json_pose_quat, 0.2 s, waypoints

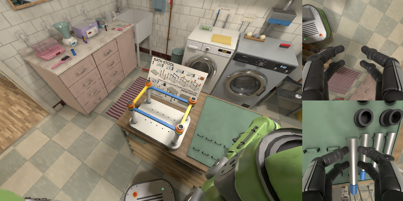R 233 -556 71, -9 -12 -99, -60 -79 14, 15, tips 19 -14 145, 18 17 146, -18 17 146, -18 -14 145. L 163 584 162, 0 0 -100, 26 97 0, 34, tips 18 25 146, 18 -25 146, -18 -25 147, -18 25 147. Base. Head -9 52. Camera 105 -13 805, 61 -10 -79, -17 -99 0
{"right": {"position": [0.233, -0.556, 0.071], "rotation": [0.068, 0.945, -0.319, -0.022], "gripper": 0.015, "thumb": [0.019, -0.014, 0.145], "index": [0.018, 0.017, 0.146], "middle": [-0.018, 0.017, 0.146], "ring": [-0.018, -0.014, 0.145]}, "left": {"position": [0.163, 0.584, 0.162], "rotation": [0.002, -0.129, -0.992, -0.001], "gripper": 0.034, "thumb": [0.018, 0.025, 0.146], "index": [0.018, -0.025, 0.146], "middle": [-0.018, -0.025, 0.147], "ring": [-0.018, 0.025, 0.147]}, "base": [0.000, 0.000, 0.000], "head": [-0.166, 0.908]}

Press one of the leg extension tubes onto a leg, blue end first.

{"right": {"position": [0.231, -0.558, 0.071], "rotation": [0.064, 0.945, -0.319, -0.022], "gripper": 0.000, "thumb": [0.019, 0.007, 0.134], "index": [0.018, -0.017, 0.128], "middle": [-0.018, -0.017, 0.127], "ring": [-0.018, 0.017, 0.128]}, "left": {"position": [0.160, 0.582, 0.164], "gripper": 0.035, "thumb": [0.018, 0.025, 0.147], "index": [0.018, -0.025, 0.147]}, "base": [0.022, 0.027, -0.003]}
